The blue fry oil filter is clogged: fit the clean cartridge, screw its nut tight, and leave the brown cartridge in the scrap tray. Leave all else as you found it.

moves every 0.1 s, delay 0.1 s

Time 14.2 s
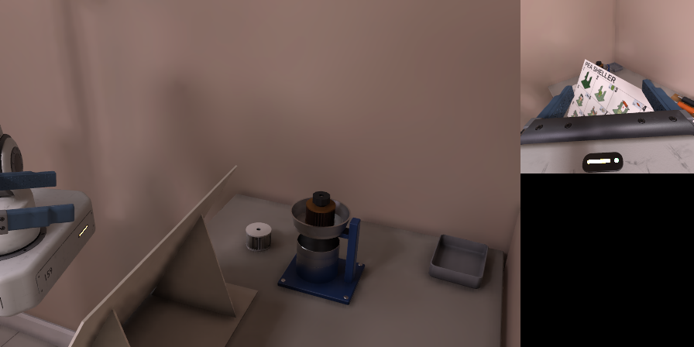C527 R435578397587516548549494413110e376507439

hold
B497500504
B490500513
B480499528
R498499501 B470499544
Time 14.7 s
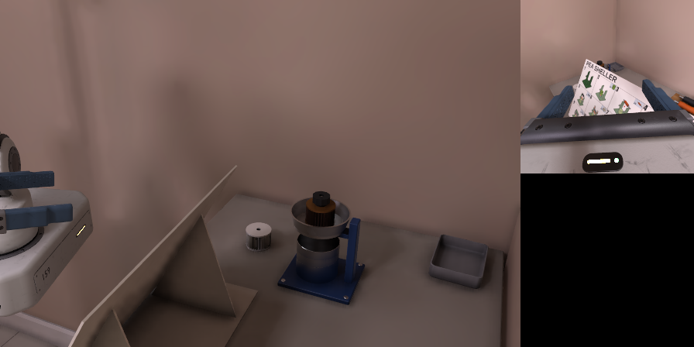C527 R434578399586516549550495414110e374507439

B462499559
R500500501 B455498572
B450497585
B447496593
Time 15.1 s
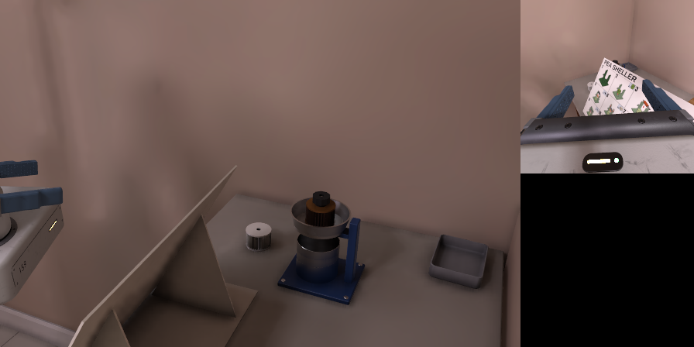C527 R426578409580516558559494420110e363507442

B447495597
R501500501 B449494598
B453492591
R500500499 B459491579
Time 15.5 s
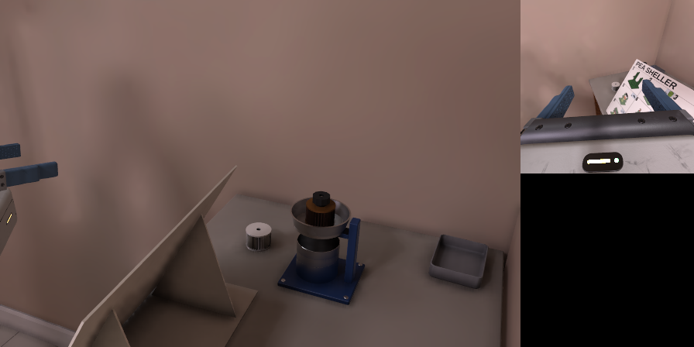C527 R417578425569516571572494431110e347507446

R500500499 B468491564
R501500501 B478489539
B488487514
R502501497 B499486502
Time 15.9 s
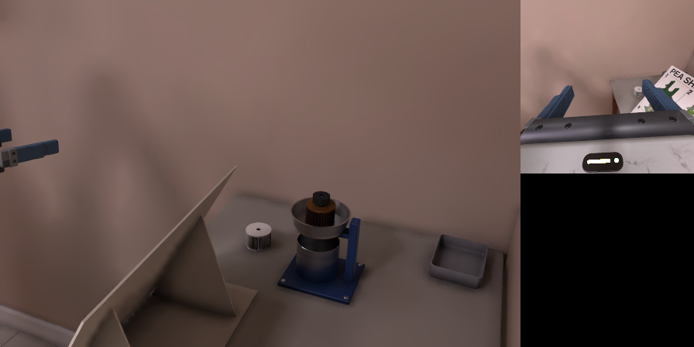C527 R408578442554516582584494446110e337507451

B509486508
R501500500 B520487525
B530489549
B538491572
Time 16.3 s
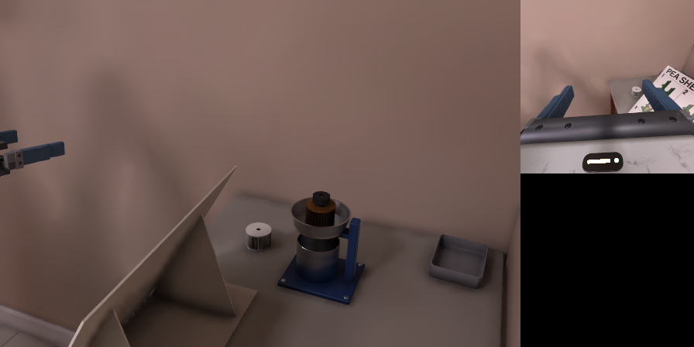C527 R413578442555516582583494445110e340507451

R502501502 B545492590
B550494603
R501500502 B552496611
R500500502500499500500 B552497615
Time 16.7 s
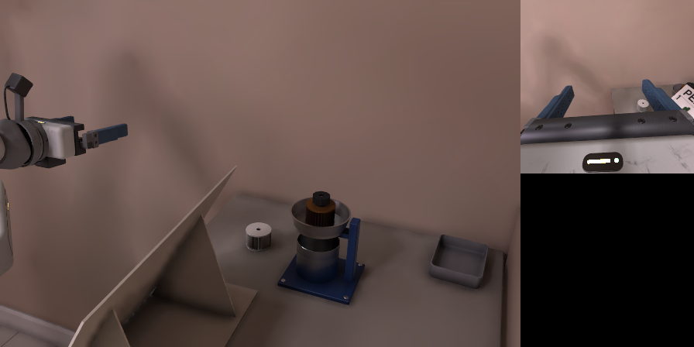C527 R430578459547516587588494454110e357507461

B549499614
B544501608
B535501596
B525503578
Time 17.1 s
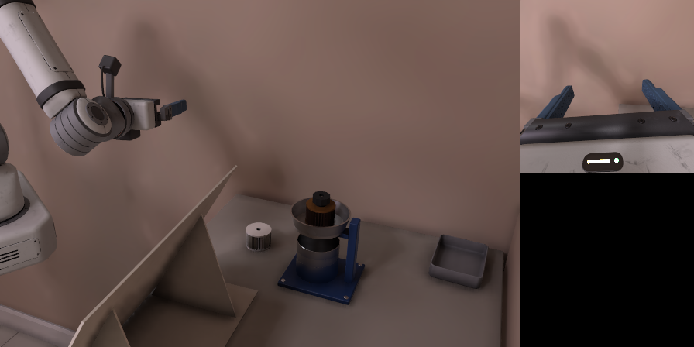C527 R451578492527516595596495473110e378507476

B516505550
R499499501500501500500 B507506528
R499499496 B503507508
R499500496 B504508492
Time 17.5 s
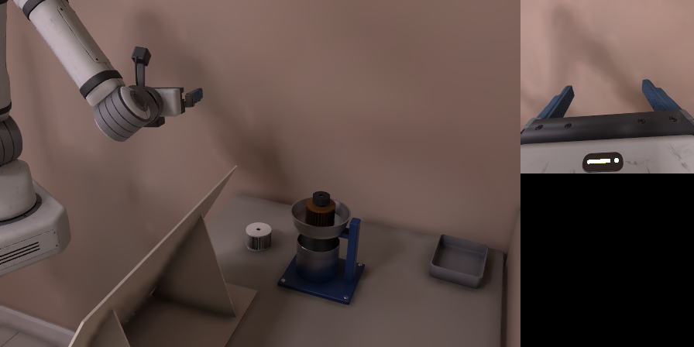C527 R455578504518516597598495482110e385507484

B506508478
B508507461
B509507443
R500499499 B511507428
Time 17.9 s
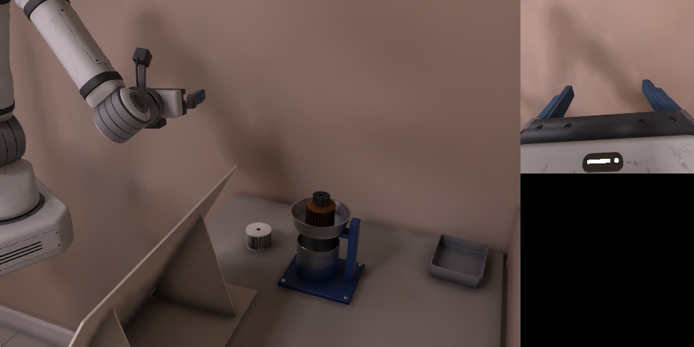C527 R457578502522516596598495479110e386507484

R501500499 B512506415
B512506402
B512506390
R499500499500501500500 B514504381
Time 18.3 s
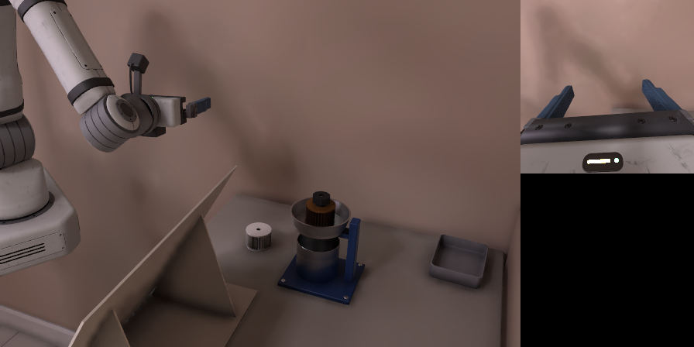C527 R461578490534516593594495466110e389507483

B516503374
R501500499 B516504366
B517503360
B518501358
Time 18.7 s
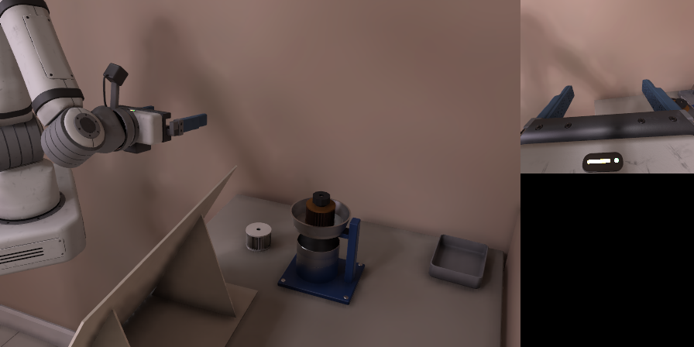C527 R462578469554516583584494446110e390507478

B517502358
B516502360
B520497368
B520499375
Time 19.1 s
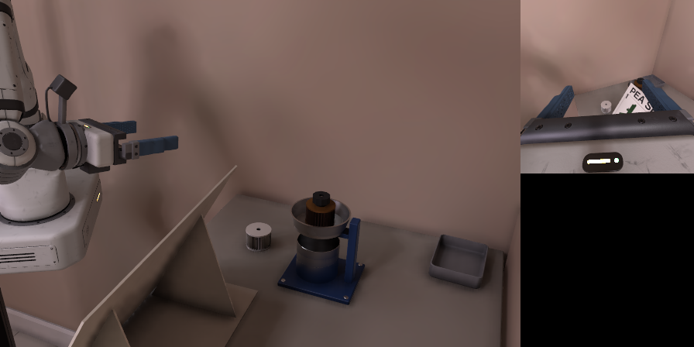C527 R456577443575516565566494425110e389507472

B516504384
B517500389
R503502496 B517498397
B512503409
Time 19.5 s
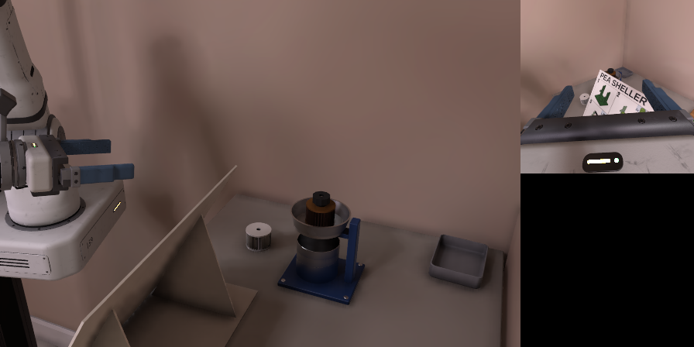C527 R448578421588516546547495412110e389507465

B512501417
B511498429
R503503494 B508501439
R499498506 B507501448
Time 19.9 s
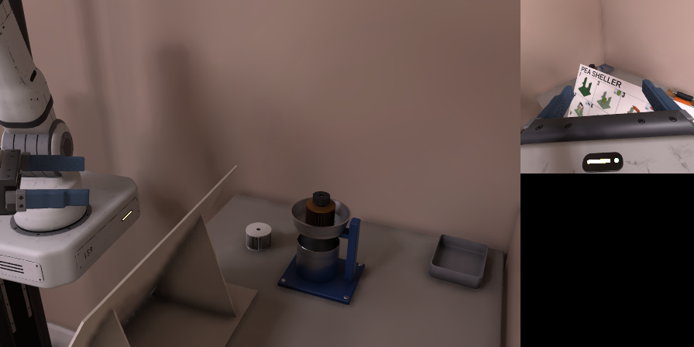C527 R439579409593516532533495406110e387507461

B505499460
B503500471
R500499501500499500500
hold
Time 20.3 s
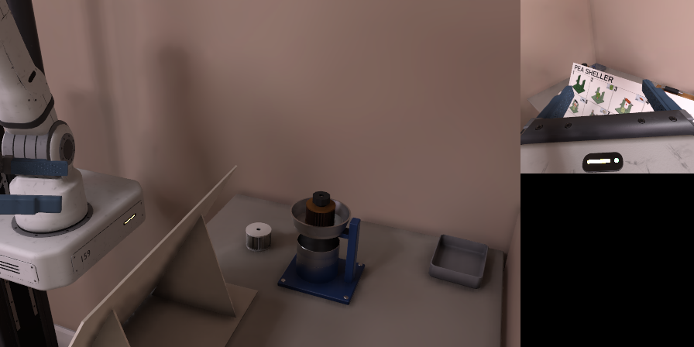C527 R433578405596516524525495403110e386507460

R502501499
hold
hold
hold
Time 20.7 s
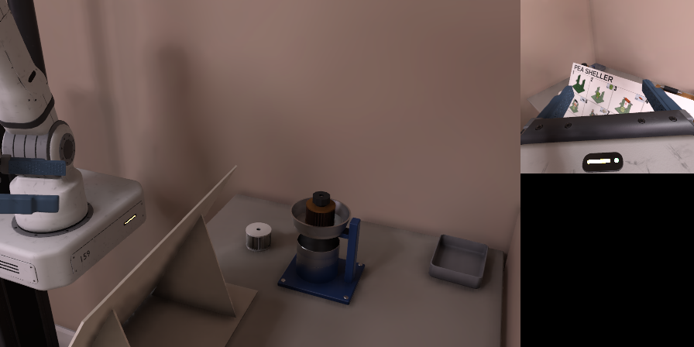C527 R433578405596516524525495403110e385507460

R499500499
hold
hold
R508501503501497502460 B500500500
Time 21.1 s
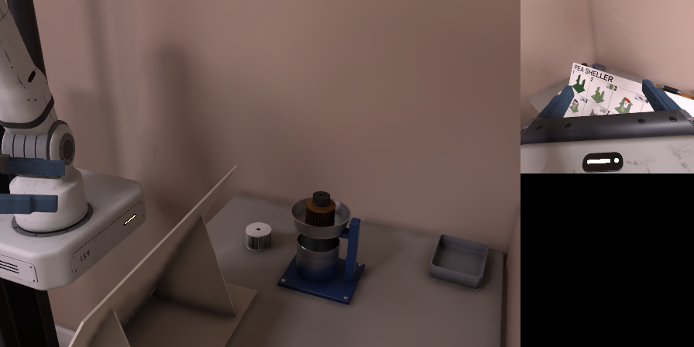C527 R432578404596516524525495403110e385507460

R517502506502493503460
R528503511503489506460
R536504516504486508460
R544505522504483511500
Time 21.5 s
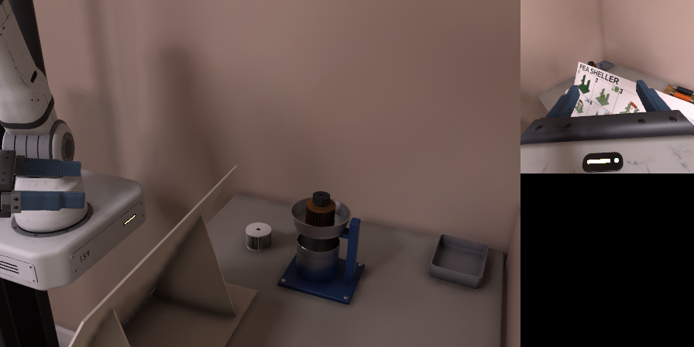C527 R440579407591520535536500407087e388507459

R550506527504480514500
R551507531503480515500
R550507534502481516500
R547507537500482516500
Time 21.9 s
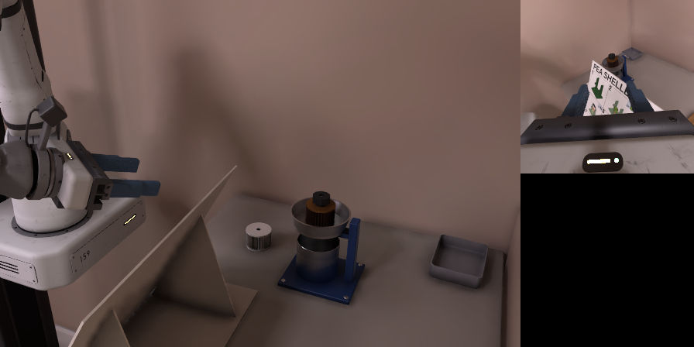C527 R458581417576532557556512418060e397508458

R546507539499482517500
R544508541498483517500
R542508542496485518500
R539507544494486518500
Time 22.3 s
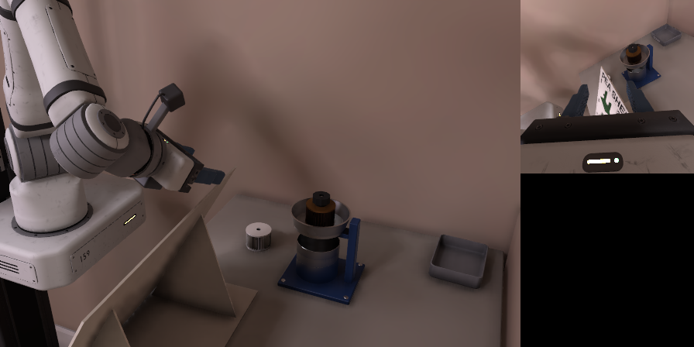C527 R480585435545550574572529437060e409509459

R537507545492487517500
R536508546490489517500
R535508546488491517500
R533507546485494517500
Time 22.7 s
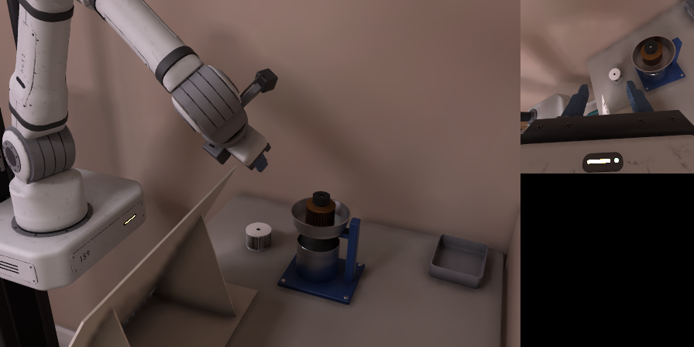C527 R496588453516567572573541445060e420510464

R533508546482496516500
R534507545479500515500
R537507541475505513500
R540506529470515511500
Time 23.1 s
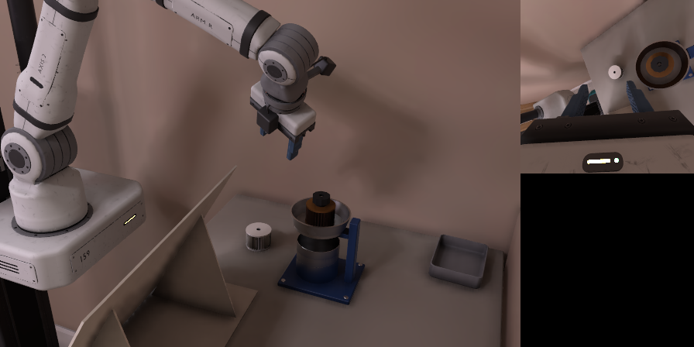C527 R510592471496586551565541436060e429512473

R541505514467523507500
R535502495471526502500
R526500481477525499500
R516499476485521497500
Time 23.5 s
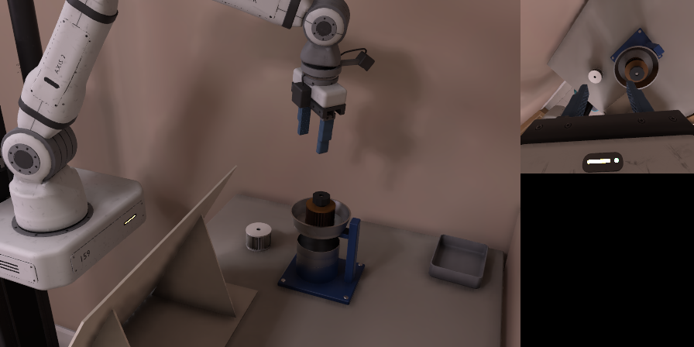C527 R526593474496599512538513409060e438515483

R510499480490514497500
R504500489495507498500
hold
hold
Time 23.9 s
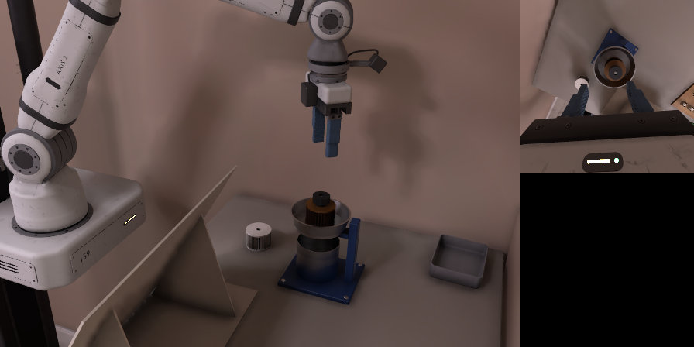C527 R529593468500600500522500402060e439515483

hold
R499502500
R499508500e501509500
R500517500e501518500
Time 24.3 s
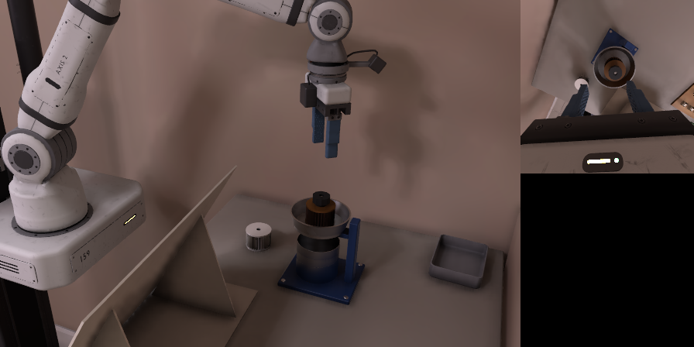C527 R529594468501600500522500402060e439515483

R500524500e501524500
R500526500e501524500
R499525500e501524500
R500520500e500523500
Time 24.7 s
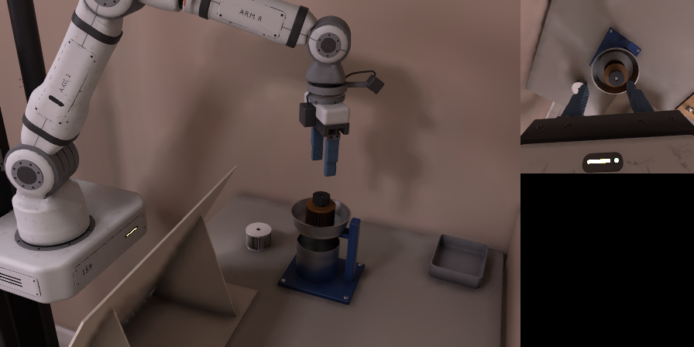C527 R529604468500600500522500402060e439524483

R500512500e500517500
hold
hold
hold
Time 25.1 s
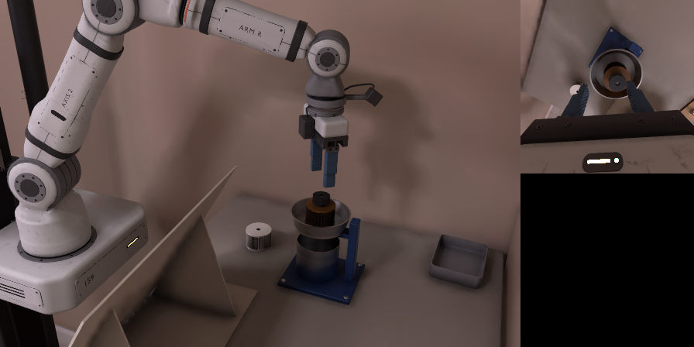C527 R529608468500600500522500402060e439531483

hold
hold
R500506497500501501486
R499512493
R499518489500502500500
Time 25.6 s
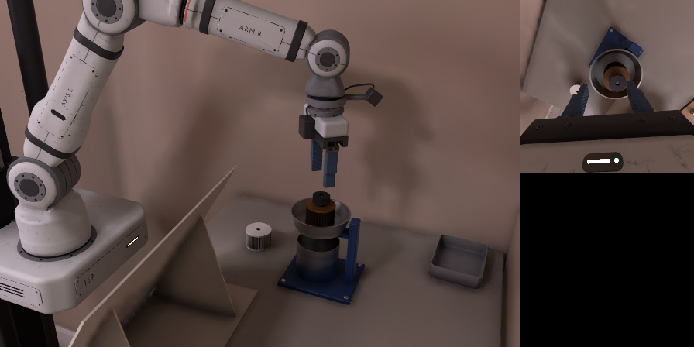C527 R529609467500600500522500402060e439531483

R499520488
R499518491
R500515496
R500508499
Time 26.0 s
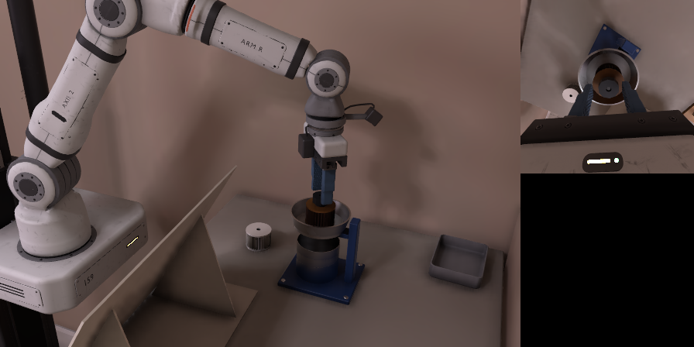C527 R529616463500600500520500402046e441532481

R500503500
hold
hold
R500499500500500500460
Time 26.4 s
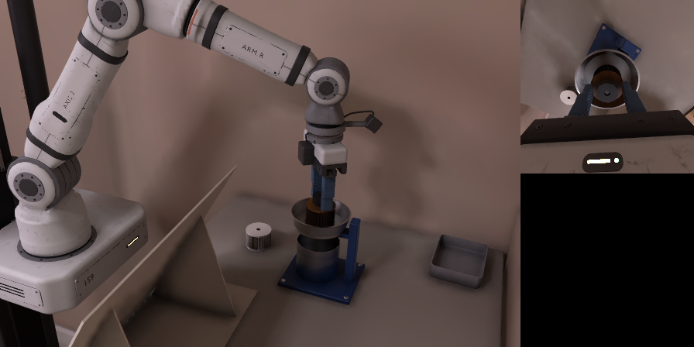C527 R529619463500600500520500402046e441532481

R500500500500500500460
R500500500500500500460
hold
R500499500500500500464
hold
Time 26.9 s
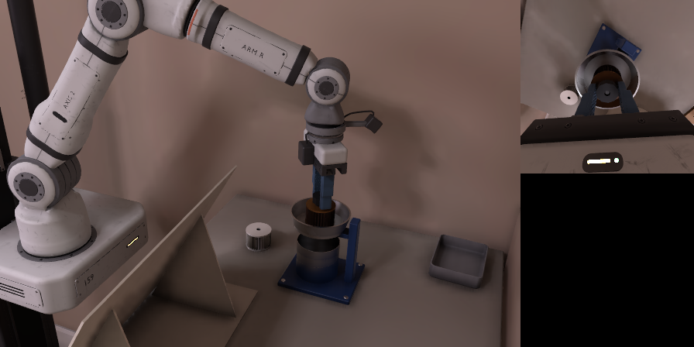C527 R529619463500600500520500402032e442532481

R500499500500498500500
R500499500500490500500
R500499500500479500500
R500499500499465500500
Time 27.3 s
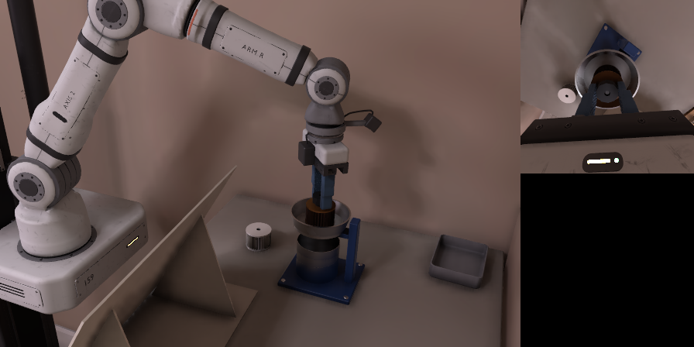C527 R529619463500600500529500404032e442532481

R500499500499453500500
R500499500499446500500
R500498500499443500500
R500498500499441499500
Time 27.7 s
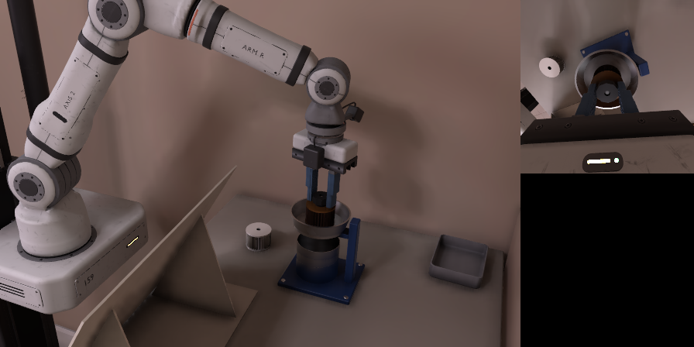C527 R529619463499600500582501443032e442532481

R500498500499441499500
R500498500499442499500
R501498500499442498500
R501498500499441498500
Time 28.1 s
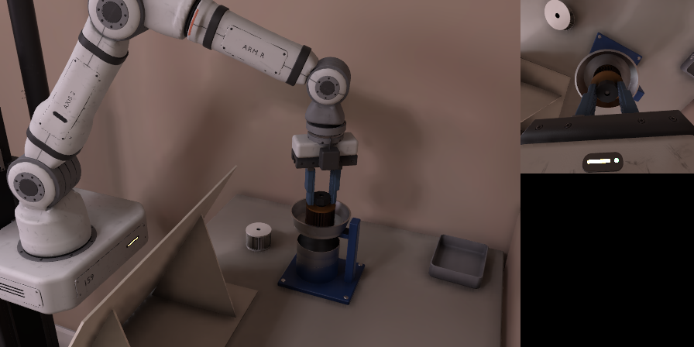C527 R528619463499600500597501523032e442532481

R501498500499441498500
R501498500499441499500
R501498500500442499500
R501498500500442499500
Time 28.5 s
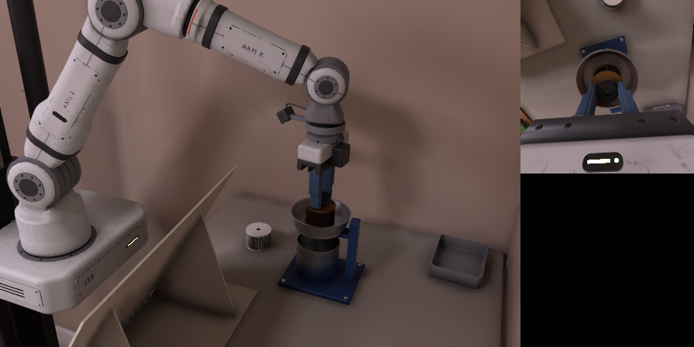C527 R528619463499600500548500588032e441532481

R502498500500442499500
R502498501500441499500
R502497501500441499500
R502497501500441499500
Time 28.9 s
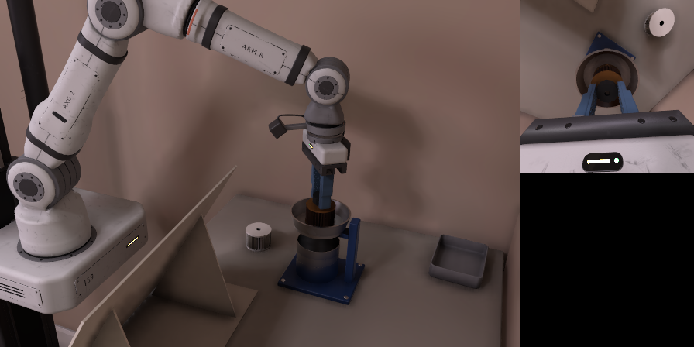C527 R528619463499600500468500595032e442532481

R502497501500442499500
R501497501500442498500
R501497501500441498500
R501497502500441499500
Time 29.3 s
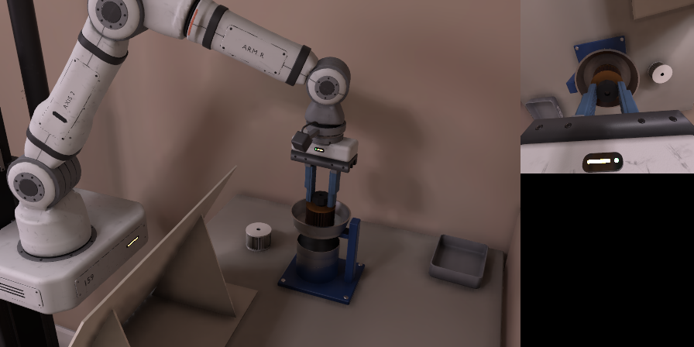C527 R528619462499600500408499540032e442532481

R501497502500442499500
R501497502500442498500
R500497502500442498500
R500497502500443499500
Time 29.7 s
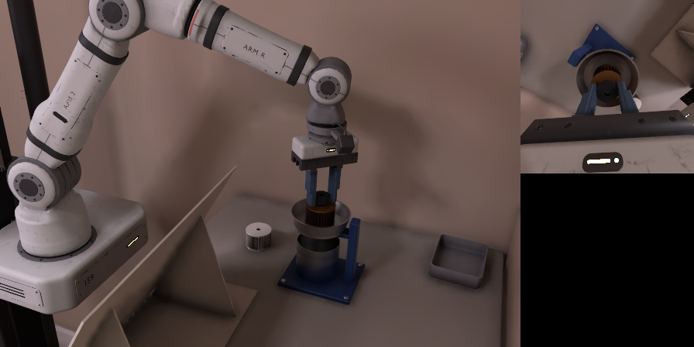C527 R529619462499600500409499459032e442532481

R500497501500447499500
R500497501500459499500
R500497501500472499500
R500497501500485499500
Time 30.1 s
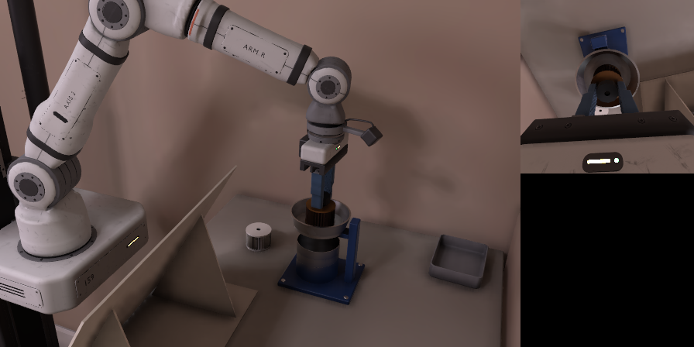C527 R529618463499600500453499412032e442532481

hold
hold
hold
R500497501500500499510
hold
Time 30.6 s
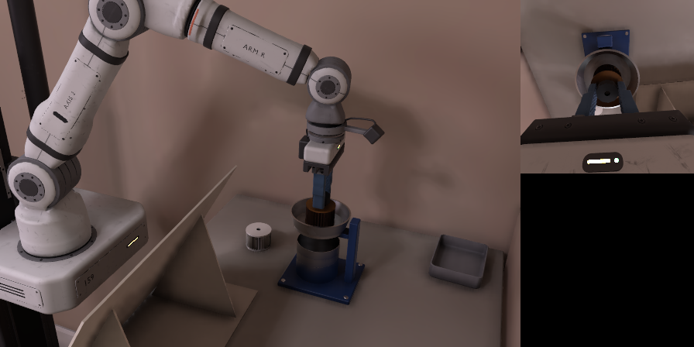C527 R529618463499600500461499408032e442532481

hold
hold
R500501500501505500500
R499502500501515500500
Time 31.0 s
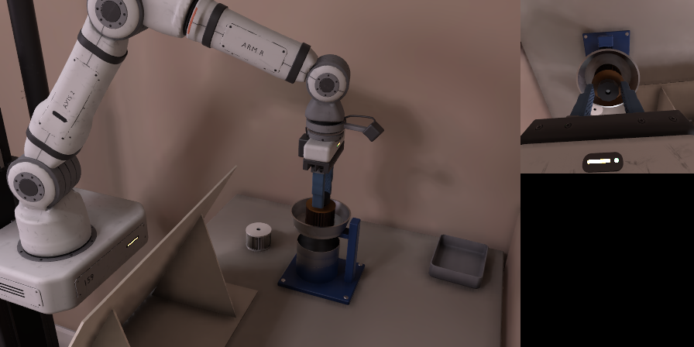C527 R529618463500600500461500408042e441532481

R499502500500528500500
R500501500500542501500
R500500500500551501500
R500500500501556500500
